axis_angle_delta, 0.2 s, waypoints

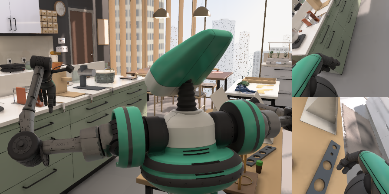R 505 -612 921, -2 1 -100, 43 -90 -2, 55, tips 15 12 124, 24 82 126, 6 82 125, -10 40 66, -21 39 59. L 415 456 1176, 0 0 -100, -100 0 0, 96, tips 15 12 123, 21 -106 124, 4 -106 125, -13 -107 122, -28 -104 102. Base. Camera -797 350 1470, 95 -24 -21, -24 -97 0

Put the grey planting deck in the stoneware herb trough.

right position: 2.0 -3.4 -3.8; rotation: -0.09 -0.36 0.93 2.7; thumb: 0.0 0.0 0.0; index: 0.0 0.0 0.0; middle: 0.0 0.1 0.0; ring: 0.0 0.0 0.0; little: 0.0 0.0 0.0
left position: 0.0 0.0 0.0; rotation: 0.14 0.99 0.02 0.1
base: 0.0 0.0 0.0
